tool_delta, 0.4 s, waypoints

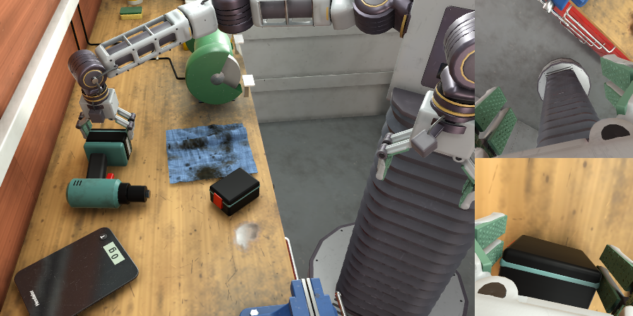R -360 752 929, 0 98 18, 100 1 -3, 112. L 291 478 464, 0 100 0, -87 0 49, 112. Camera 807, 0 67 74, 100 0 0

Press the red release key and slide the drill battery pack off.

R500503512498501499490 L500501500
